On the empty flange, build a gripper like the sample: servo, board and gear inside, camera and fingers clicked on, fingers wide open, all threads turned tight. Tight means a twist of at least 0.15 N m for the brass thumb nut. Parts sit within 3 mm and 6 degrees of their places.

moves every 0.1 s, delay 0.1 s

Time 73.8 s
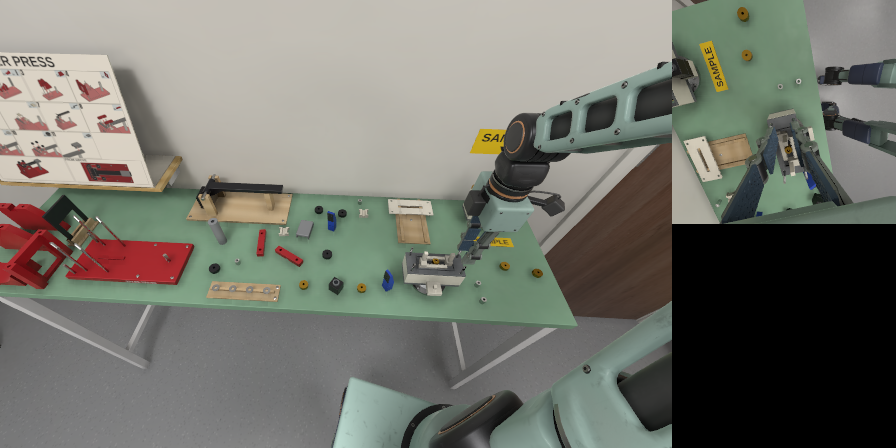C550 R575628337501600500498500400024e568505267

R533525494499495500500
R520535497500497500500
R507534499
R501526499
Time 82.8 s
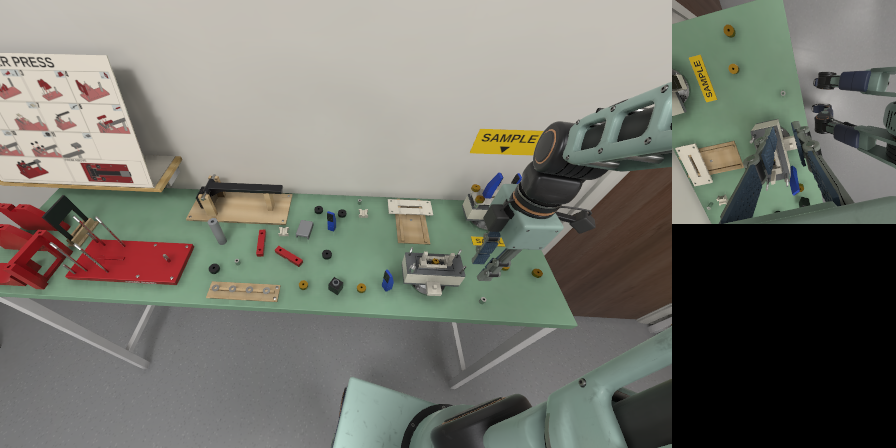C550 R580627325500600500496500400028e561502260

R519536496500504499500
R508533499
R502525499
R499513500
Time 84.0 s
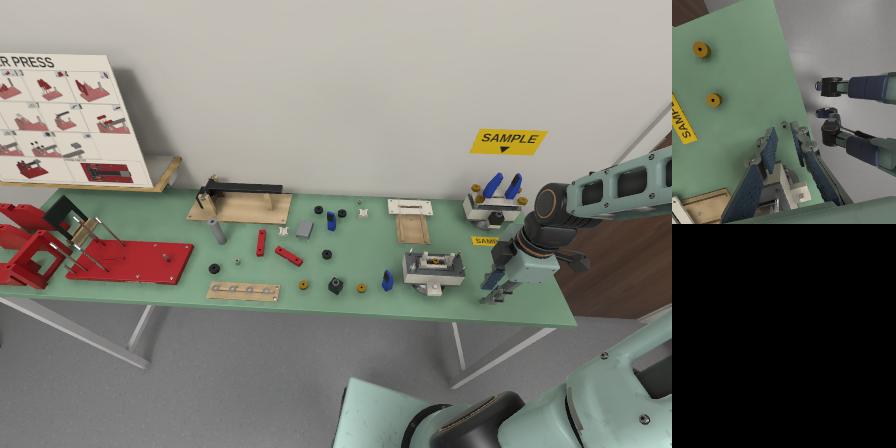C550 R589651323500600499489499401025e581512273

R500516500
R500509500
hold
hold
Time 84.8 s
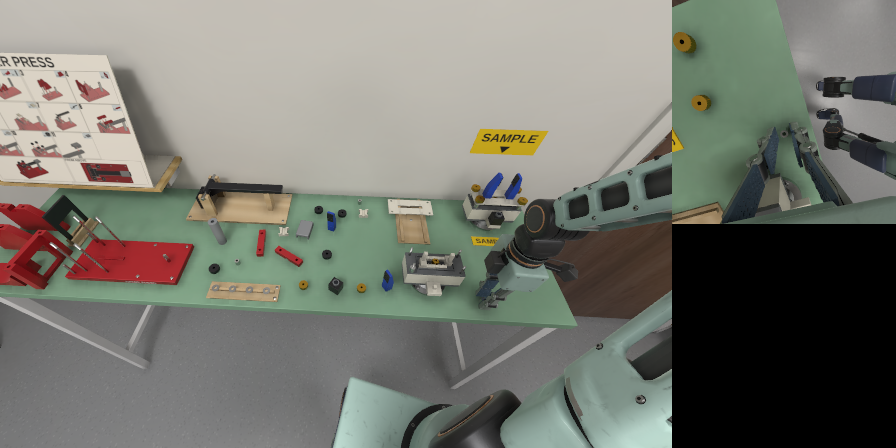C550 R590657323500600499489499401012e583514276

hold
hold
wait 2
R500498500
R500489500
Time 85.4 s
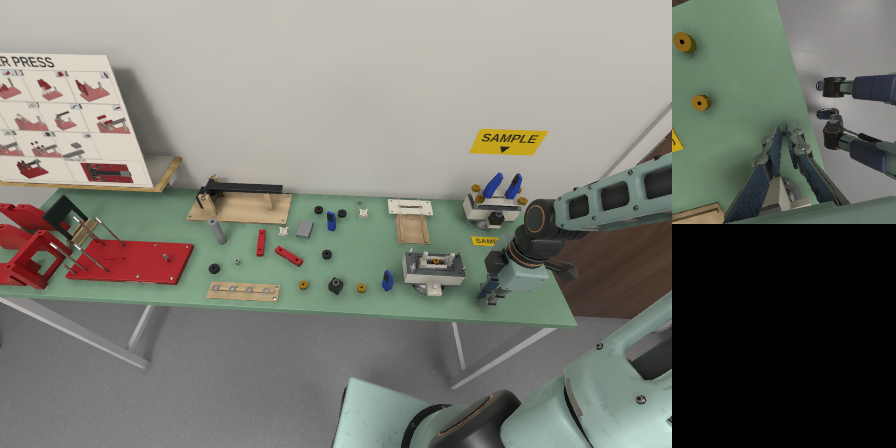C550 R590657323500600499489499401011e582514275

R500477500
R500463499
R499452500
R493448504500501501500
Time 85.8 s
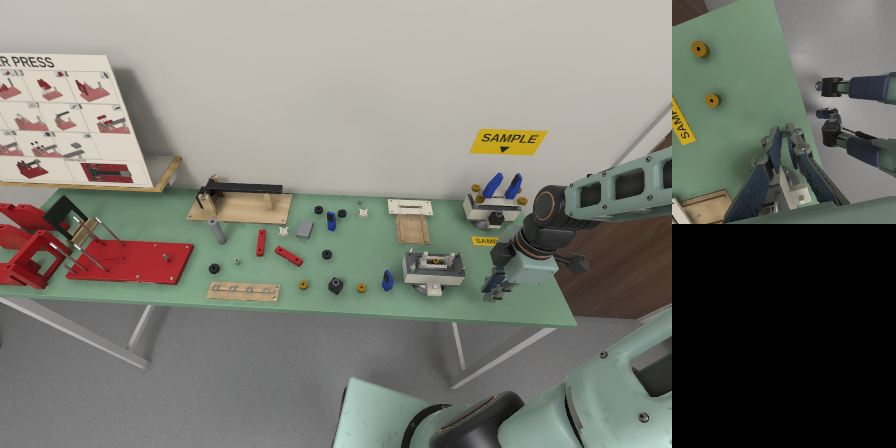C551 R590647323501600500489500401011e577509269

R484451508500502501500
R471462515499504500500
R459475520499506500500
R453485524499507501500
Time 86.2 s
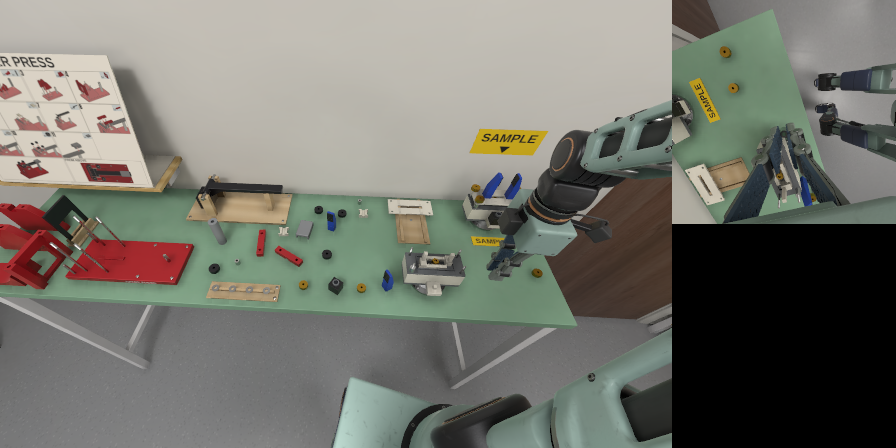C550 R580625328501600500484500401011e560502261

R452491525500506501500e499501510
R452494525501506501500
R452495524501507501500
R456502521500506501500
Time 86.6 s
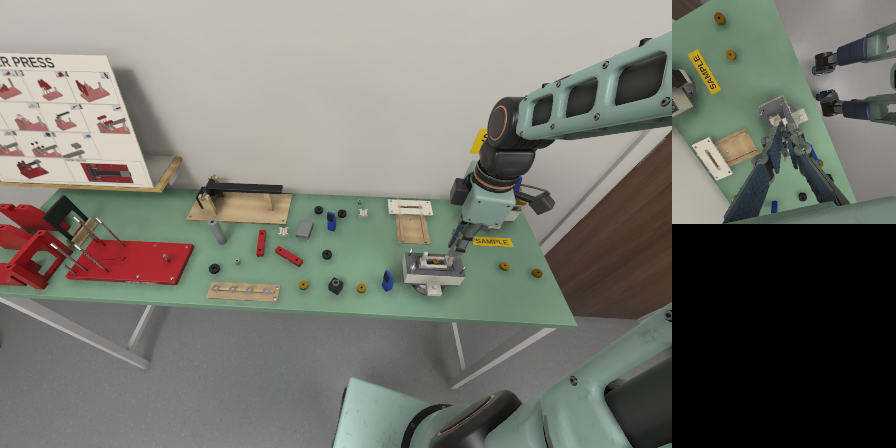C550 R559622338501600500475500403011e559503267

R465510518500505501500
R479518512
R490521505
R497514501
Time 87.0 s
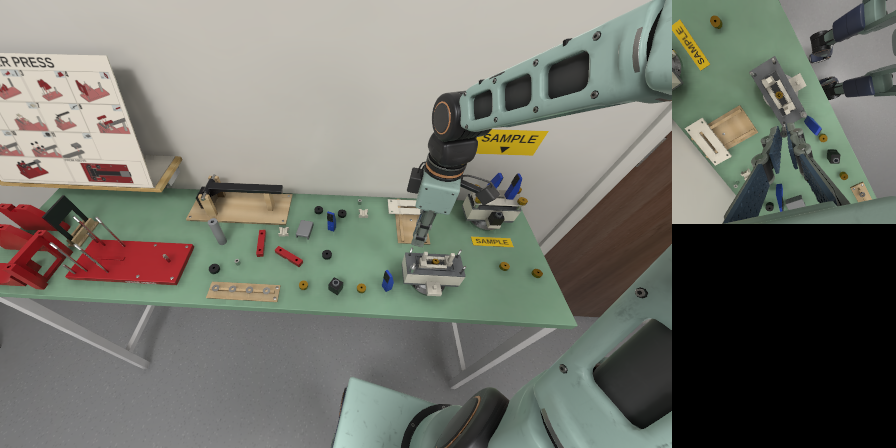C551 R546627345500600499469499405011e562506276

hold
hold
hold
hold
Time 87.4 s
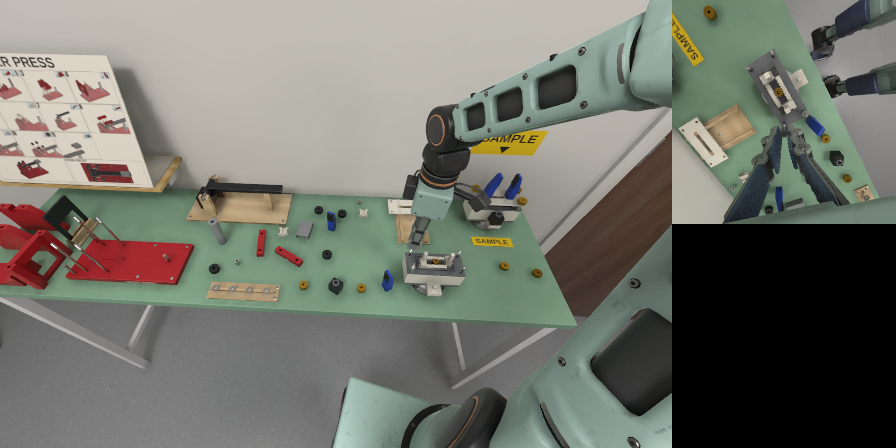C550 R546629345500600500469500405011e562506277

R500502500
R500504500
R500505500
R500505500
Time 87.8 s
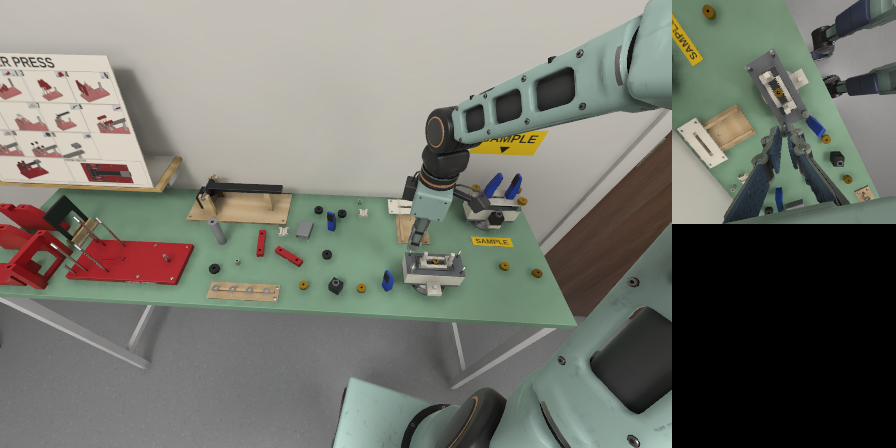C550 R546630345500600500469500405011e563507277

R500506500
R500506500
R500506500
R500505500
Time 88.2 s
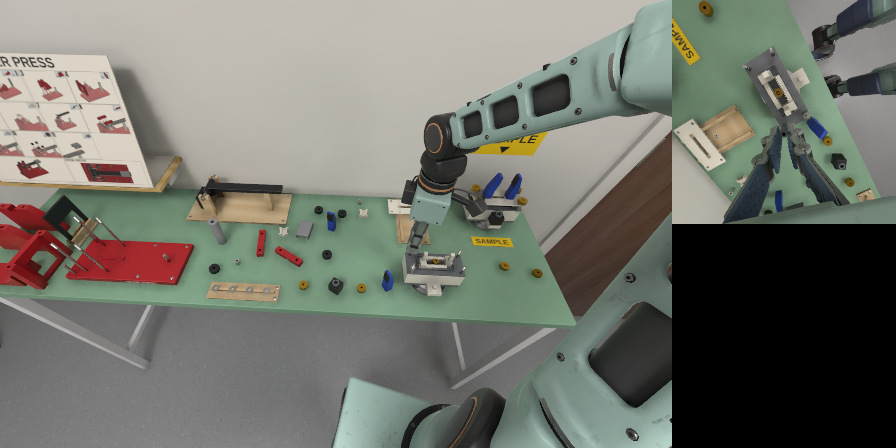C550 R546633345500600500469500405011e564508279

R500505500
R500506500
R500506500
R500505500
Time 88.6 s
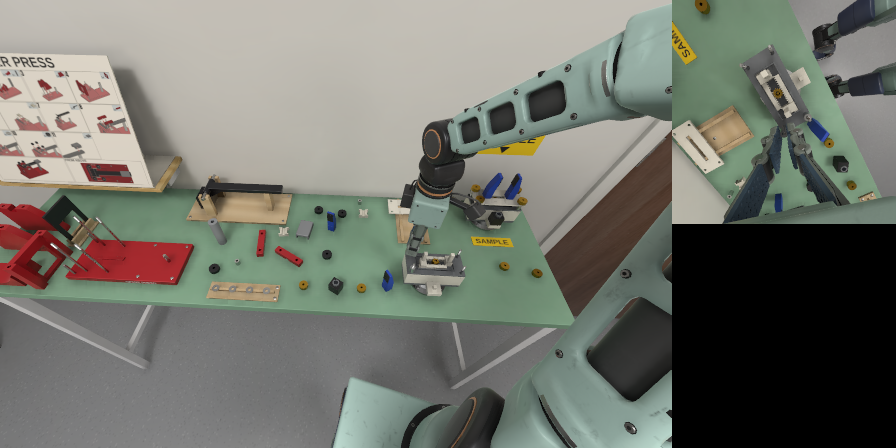C550 R546635345500600500469500405011e564508281

R500505500500501500500
R500506500
R500506500
R500505500
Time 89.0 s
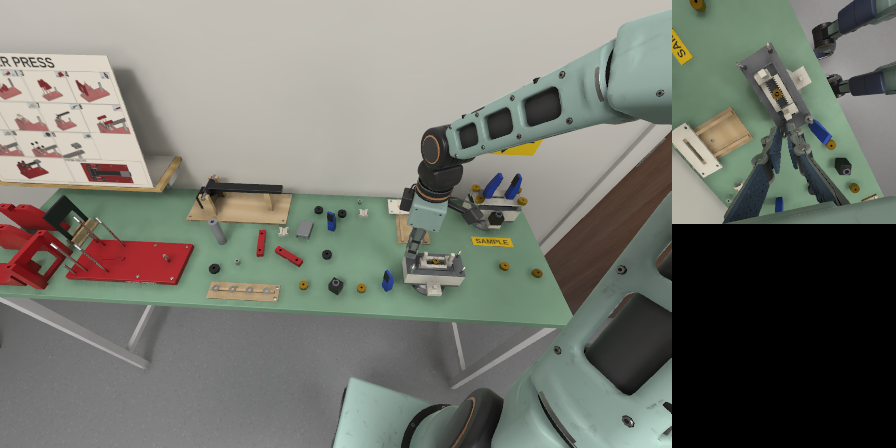C550 R546638345500600500468500405011e565509283

R500504500
R500500500
hold
hold
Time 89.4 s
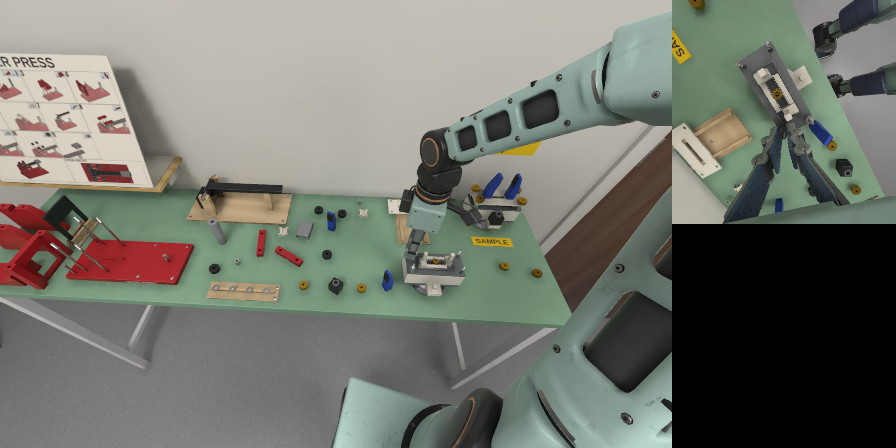C550 R546638345500600500468500405011e565510283

hold
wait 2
R500500500500500500517
hold
hold
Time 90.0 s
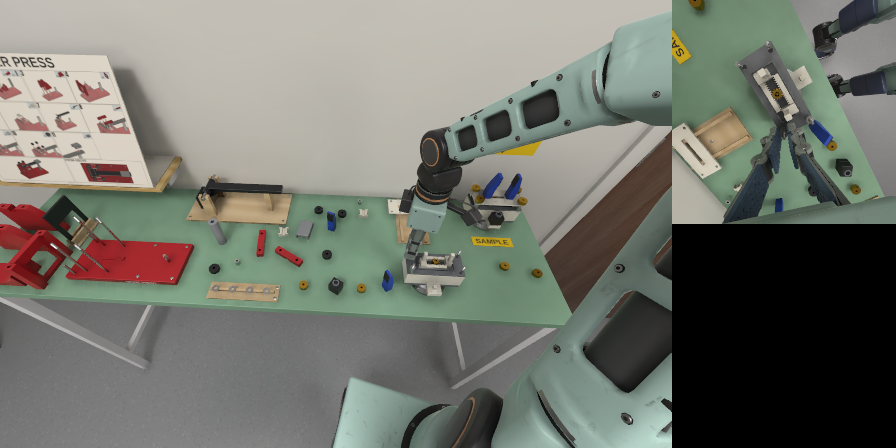C550 R546638345500600500468500405022e565510283

hold
hold
hold
R498489500
R494478500500501500500
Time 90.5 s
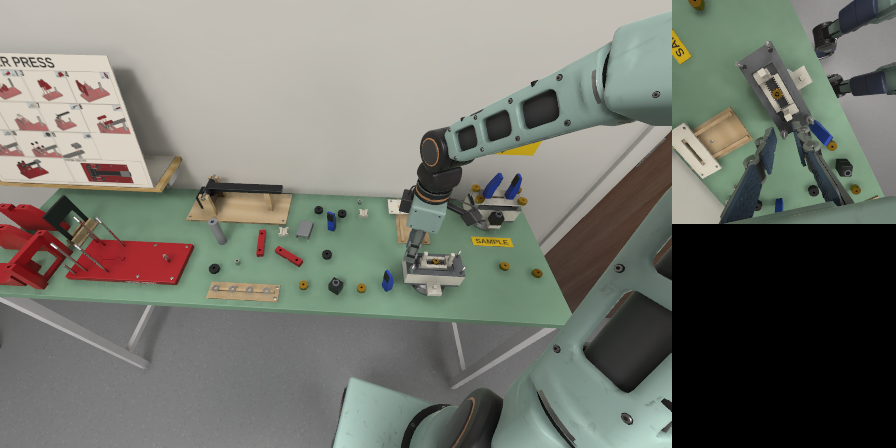C551 R546637345500600500468500405028e564509281

R482474501500505499500
R469476502500509500500
R455485502500511500500
R448495502500513500500
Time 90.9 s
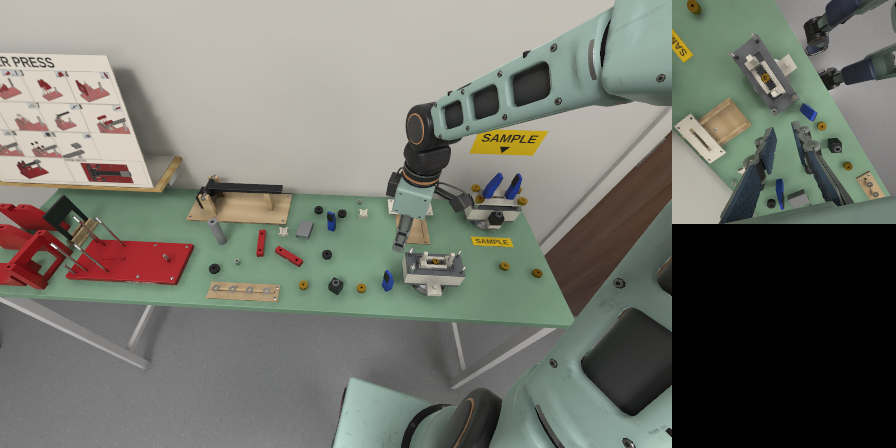C550 R533627345501600500457501410028e557506278

R445500503500515500500
R444501503500515500500
R444500503500515501500
R444500503500515501500
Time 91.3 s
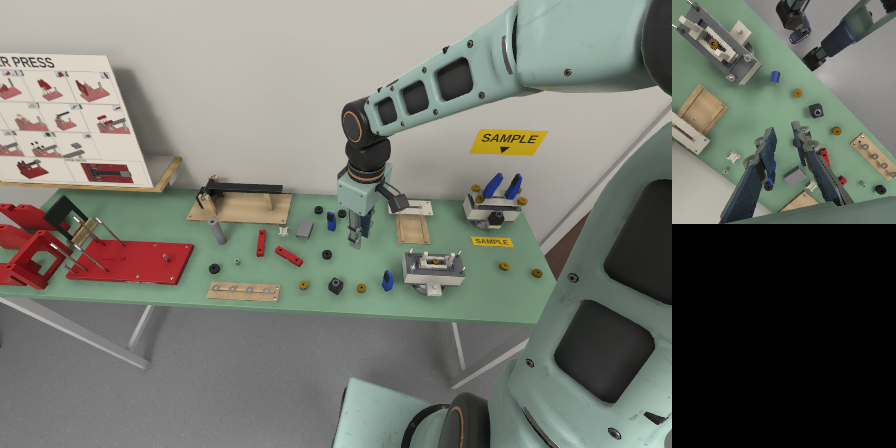C550 R509627346501600500438501421028e549508286

R445500503500515501500
R444500503500515501500
R445500503500514500500e476513521
R444500503500514500500e474514520
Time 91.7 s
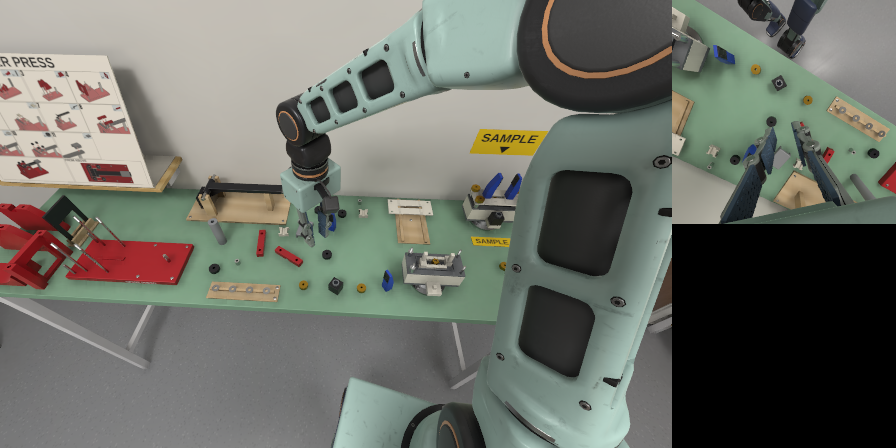C550 R484627348501600500423501437028e538513295

R445500503501515501500e471514517
R444500503501515501500
R445500502501515501500
R445502503500515501500
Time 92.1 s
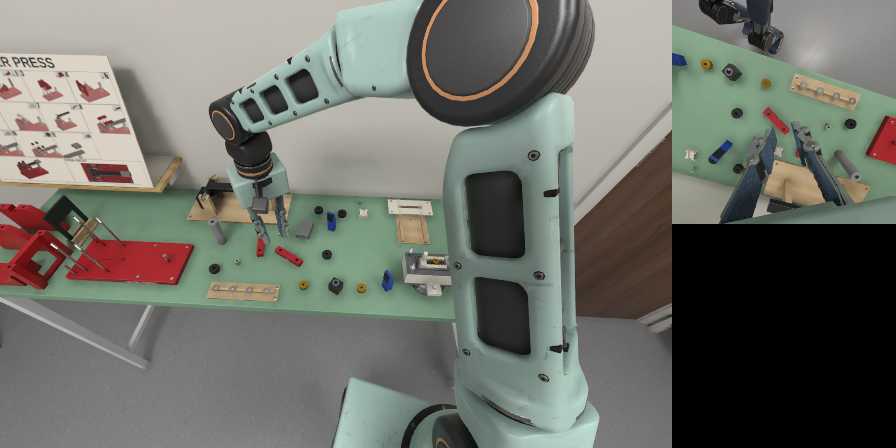C551 R460627349501600500410501456028e524520302

R446506503500514501500
R451513503501512500500
R462525502501510500500
R476535501501506501500
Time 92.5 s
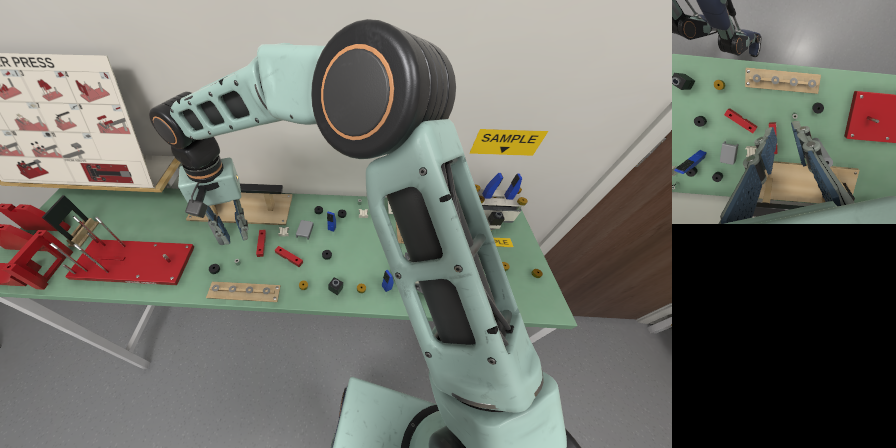C550 R439633350502600500403502474028e507531307

R489534501501503501500
R497527500
R500515501
hold
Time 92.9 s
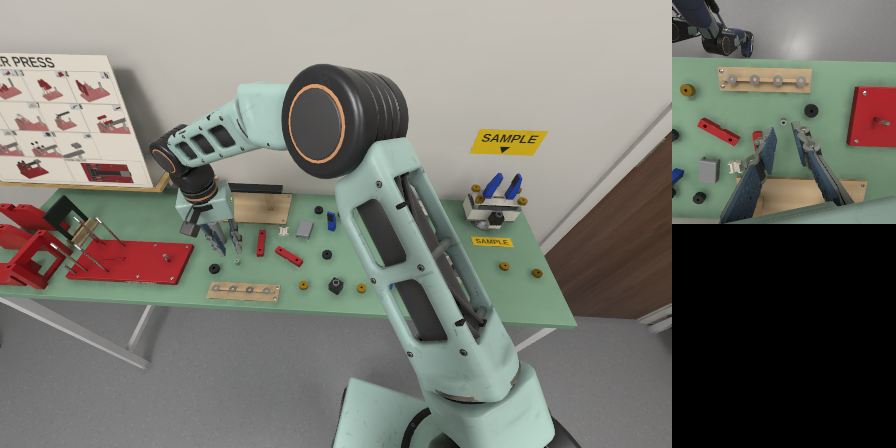C551 R436644350501600500403501477028e503537309

hold
hold
R501507499500500501497
R501515499
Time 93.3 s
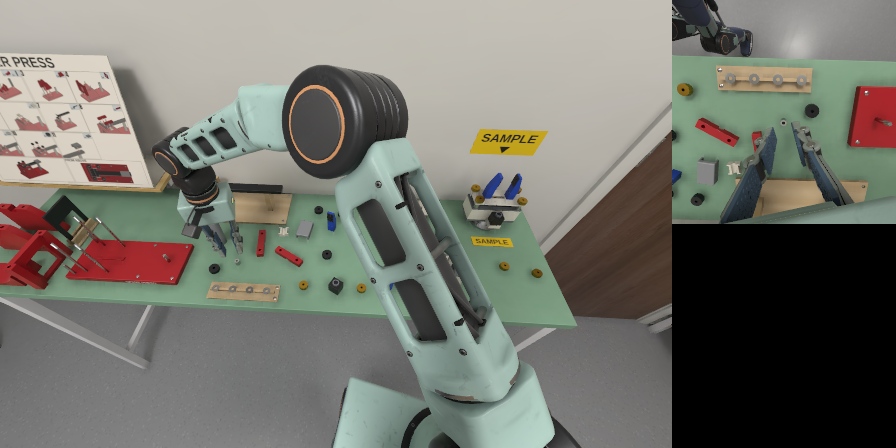C550 R436645350500600500403500476028e503537310

R501521500e499510507
R500522500
R501520500
R500515500
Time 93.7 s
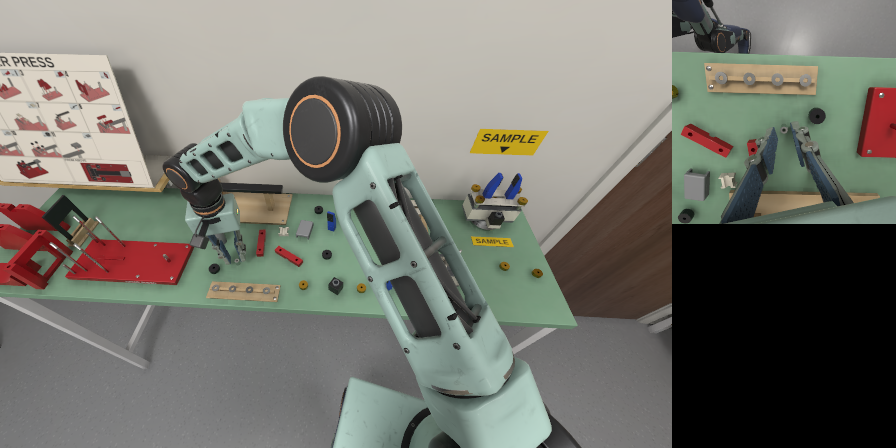C551 R436654350500600500403500476025e502541312

R500509500
hold
R500500500
hold
R500500500500500500475
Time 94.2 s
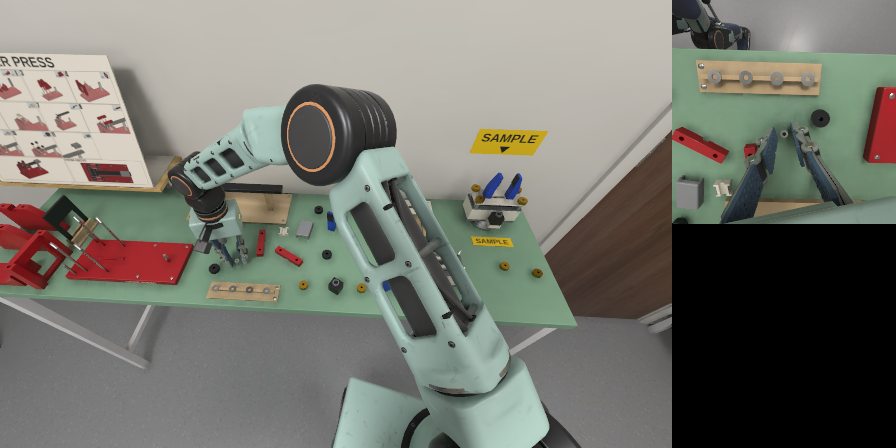C550 R436657350500600500403500476025e502542313

hold
hold
hold
hold
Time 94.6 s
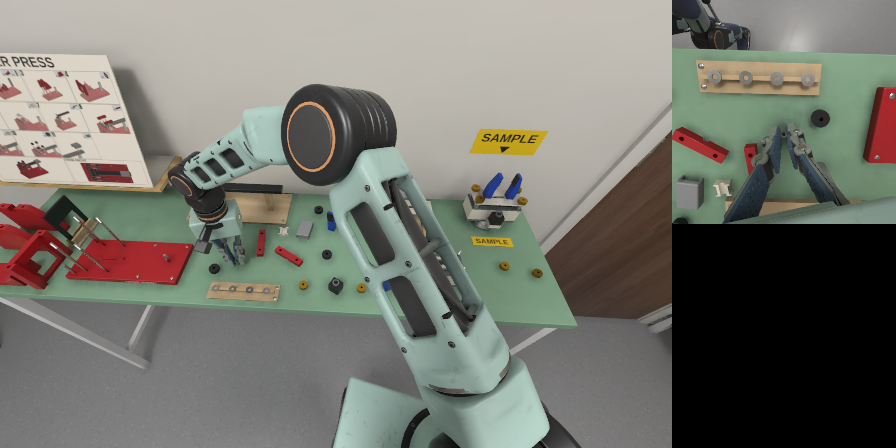C550 R436657350500600500403500476010e502542313

hold
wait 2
R500498500
R500489500
R500478500
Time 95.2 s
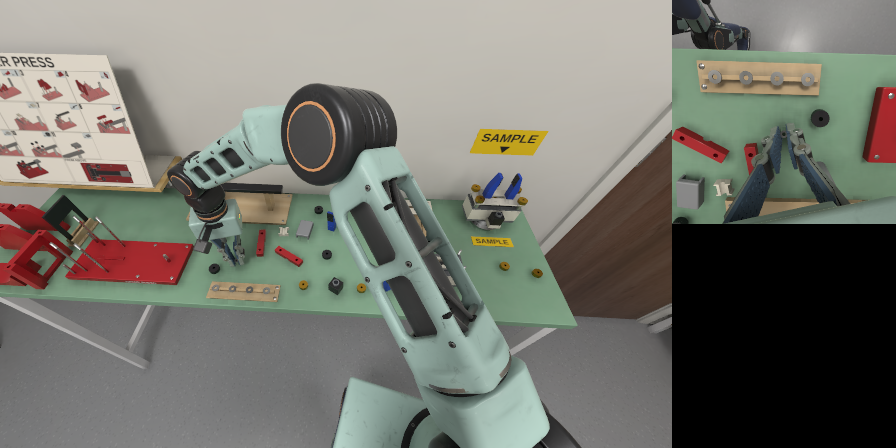C551 R436655350500600500403500476010e502541312

R500464499
R500453500
R502448500
R505450500500501499500
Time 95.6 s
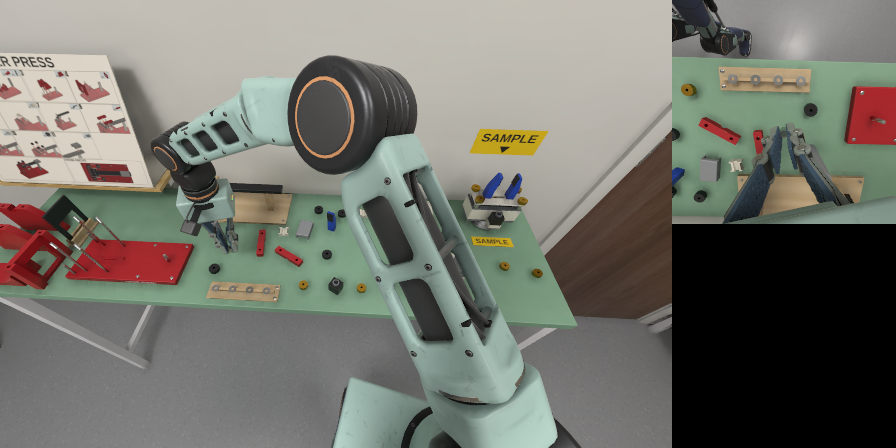C550 R437636350500600501403500476010e506533308

R515456499499504499500
R528464498499508499500
R542479498500512500500e530475487
R551492498500514500500
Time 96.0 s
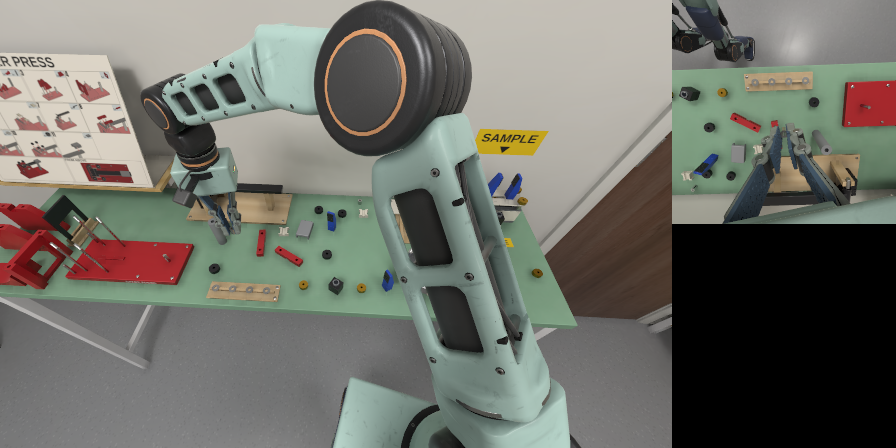C550 R448621349500600501401500488010e516522301

R553500498499515500500
R553502498499515499500
R554502497499515499500
R554502497500515499500
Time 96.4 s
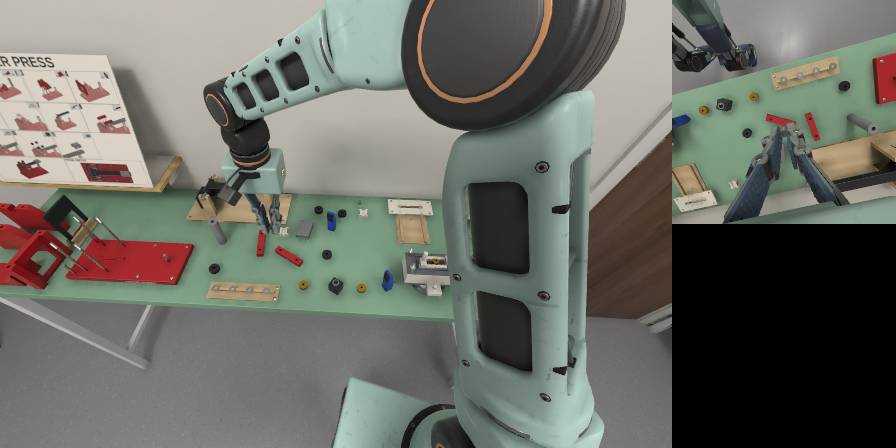C550 R468621348500600500400500507010e525515295

R553502497500515500500
R554502497499515500500
R554502497499515499500
R554503497500515499500
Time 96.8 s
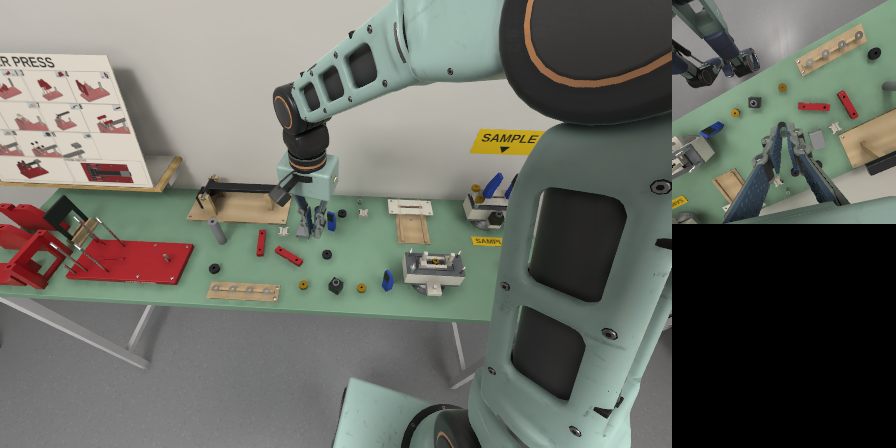C550 R495622347500600500406500533010e536507284

R553503497500515499500
R553502498500515499500
R553502498499515500500
R553502497499515500500
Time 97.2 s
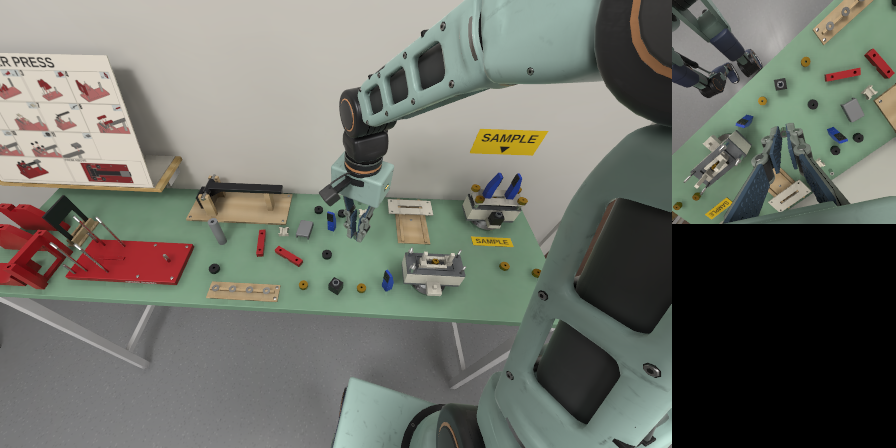C550 R519623346500600500416499554010e542504277

R553502497500515499500
R553502497500514499500
R553503498500515499500
R553503498500515499500
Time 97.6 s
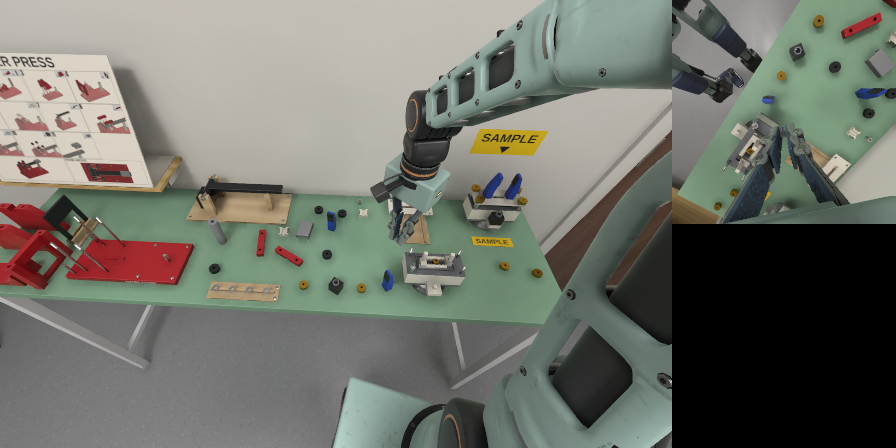C550 R542624345499600500430500572010e546503274

R552502497500515499500
R552502497500514499500
R550502498500514499500
R545503498500513499500
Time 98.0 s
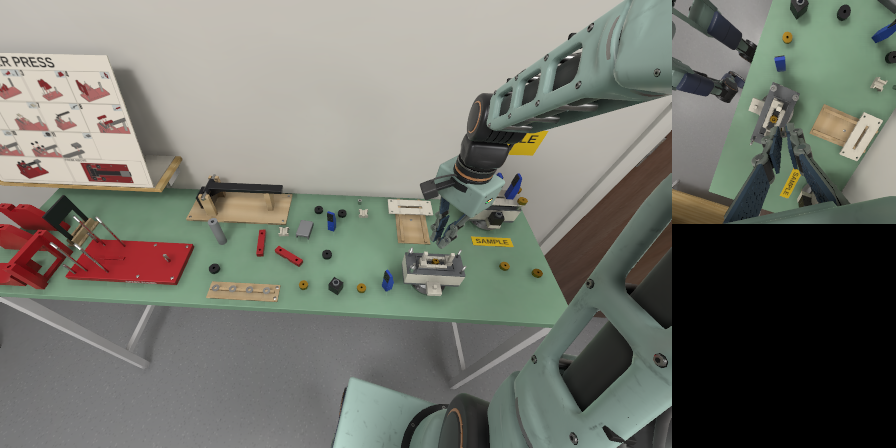C550 R565625344500600500447500585010e551504274

R531508498500508499500
R516511499500504499500
R506508500
hold
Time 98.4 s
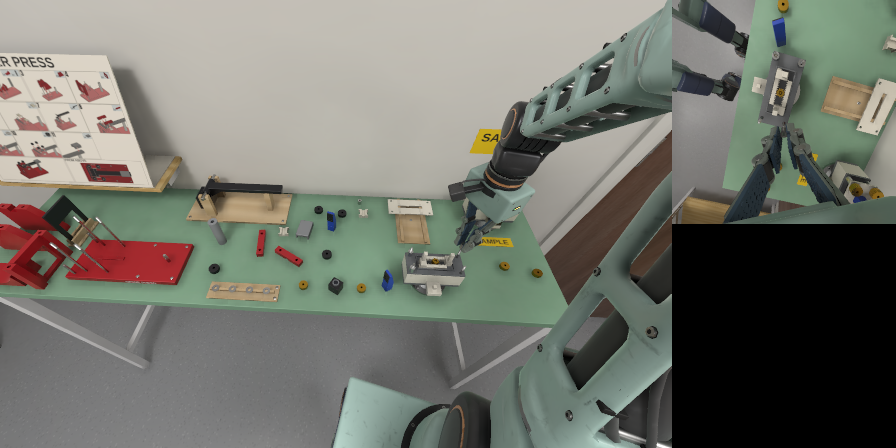C551 R574629343500600500455500589010e554505277

R500500500500500500500
R500500500
R500501500
R500503500
R500505500
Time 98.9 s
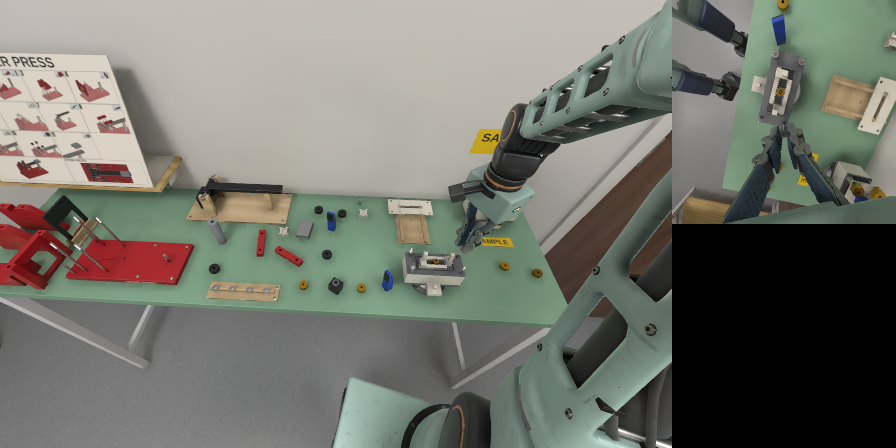C550 R574629343500600500455500589010e554505277

R500505500
R500505500
R500505500
R500506500
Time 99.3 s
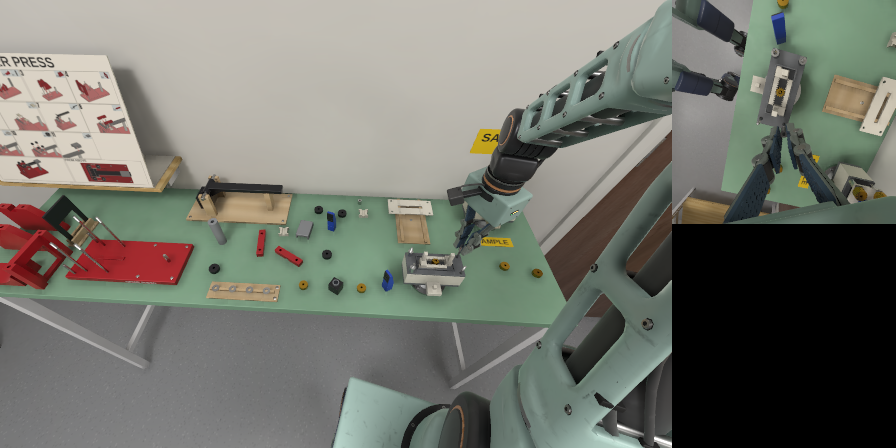C550 R574631343500600500455500589010e555506278

R500506500
R500506500
R499506500
R499506500
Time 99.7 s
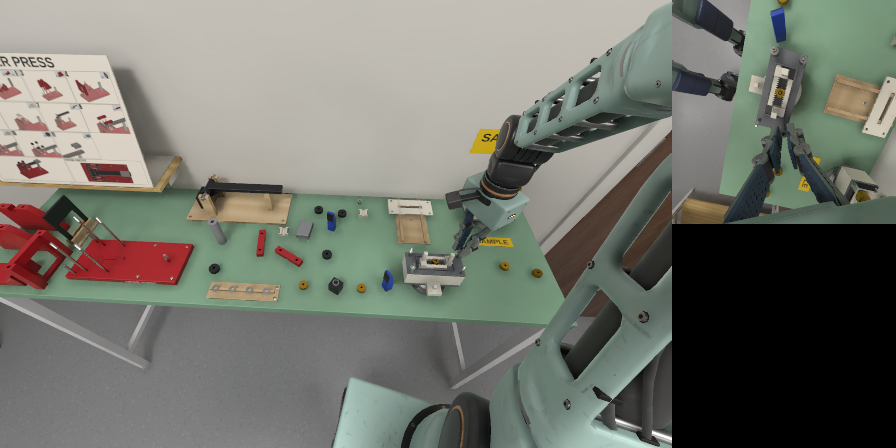C550 R574634343500600500455500589010e555506280

R500505500
R500505500
R500506500
R500506500
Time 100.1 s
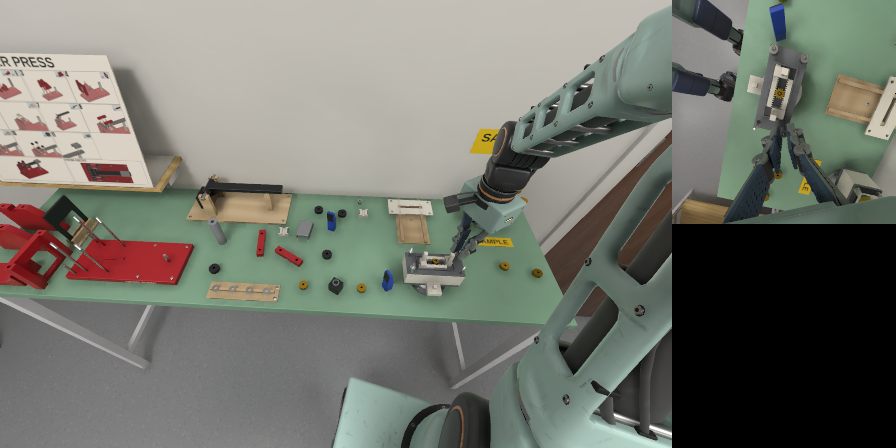C550 R574636343500600500455500589010e556507282

R500505500
R500505500
R500503500e505501501
hold
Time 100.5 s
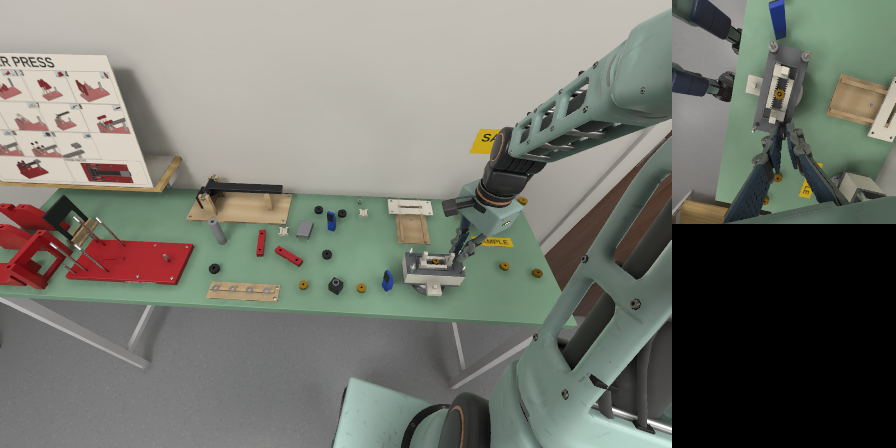C550 R574638343500600500455500589010e557508283

hold
R500501500500500500517
R500500500
hold
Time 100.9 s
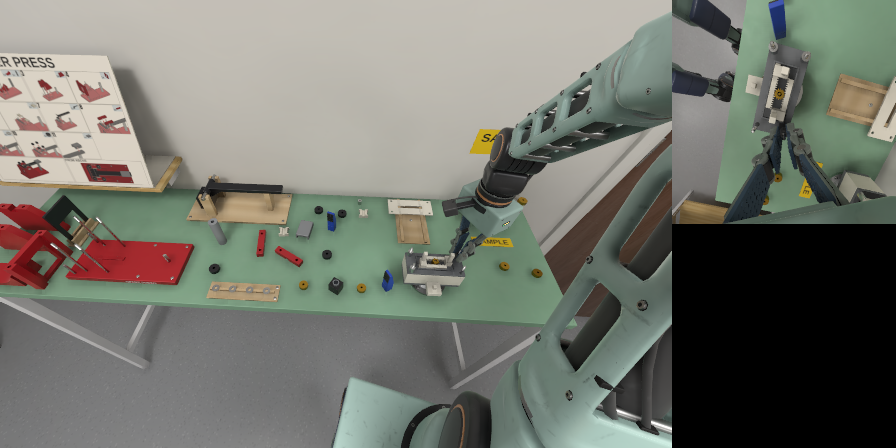C550 R574638343500600500455500589013e557508282

hold
hold
hold
hold
R500489500
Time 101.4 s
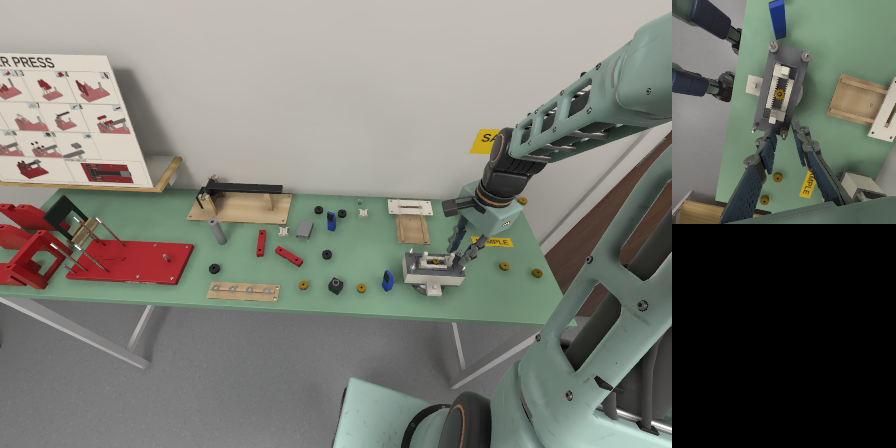C550 R574638343500600500455500589027e557508282

R499478502
R492473508501503500500
R484476517501505500500
R474485529501507500500
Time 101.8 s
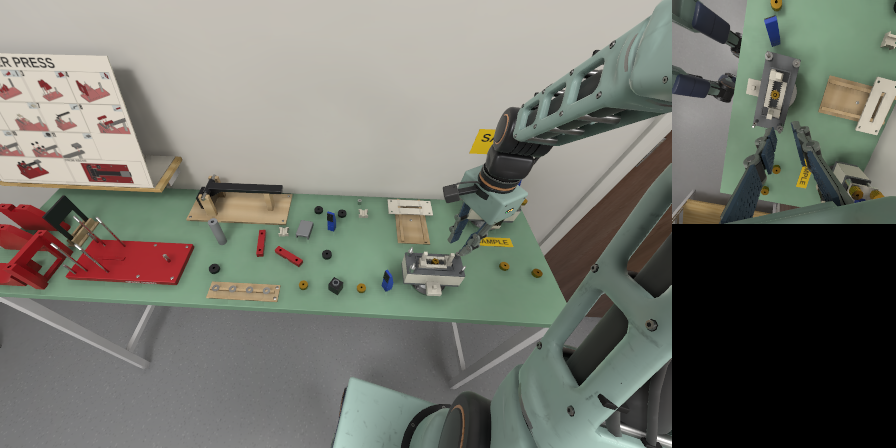C550 R570628347501600502459499591027e554505278

R467495538502510500500
R464500542503511500500
R464500542503511500500
R464499541504511501500
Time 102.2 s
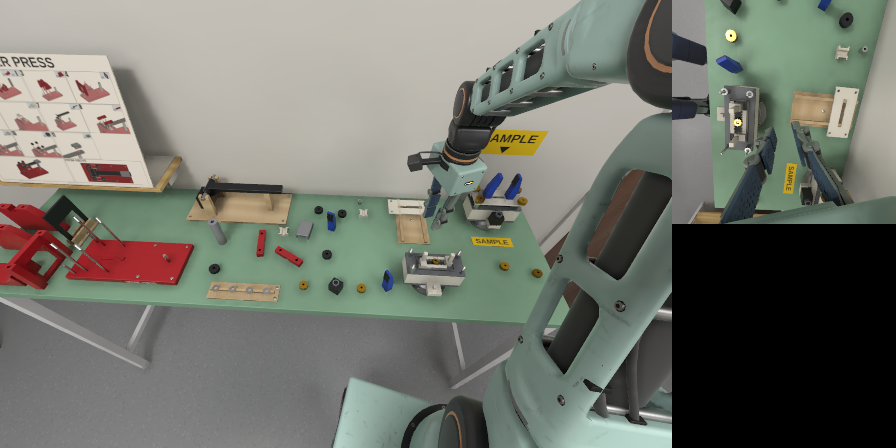C550 R555626364501600504474496596027e550509288

R463500542504511501500
R463500542504511501500
R464500542504511501500
R464499542505511501500
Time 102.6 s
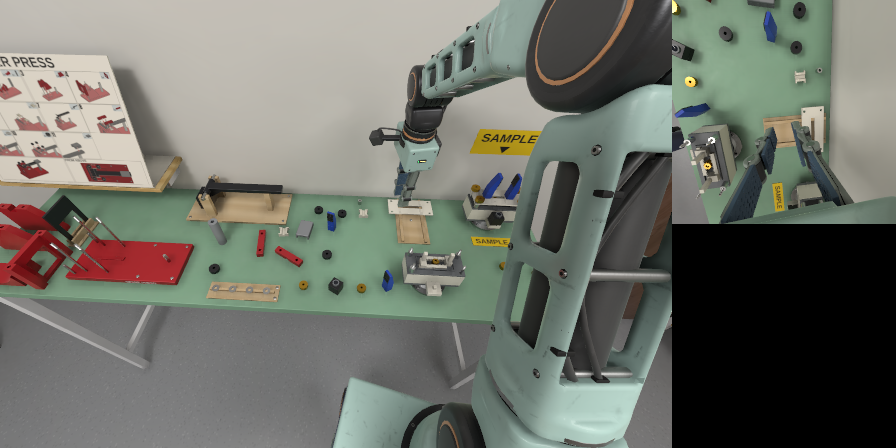C551 R539626383501600509490491599027e544516299

R464500542504511501500
R465507540504511501500
R468515537504510501500
R476527528504507501500
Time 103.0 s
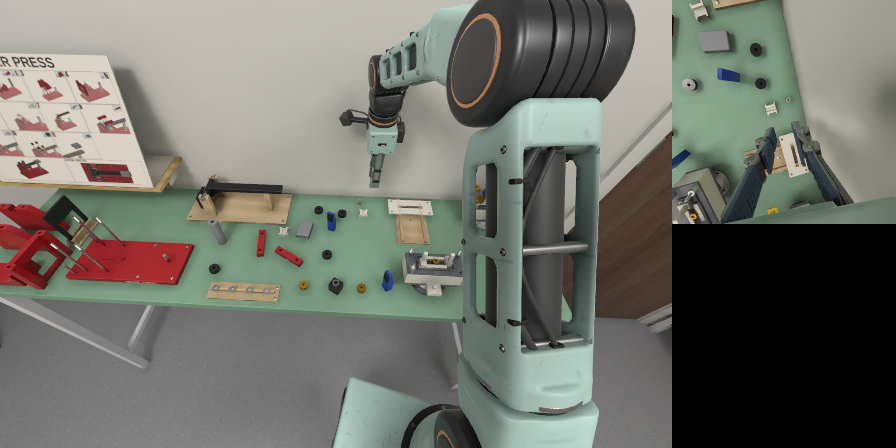C550 R523629400502599513507487599027e535526311

R486536517503504501500
R495535507
R499527502e501510509
R501516499501500500500e503505504
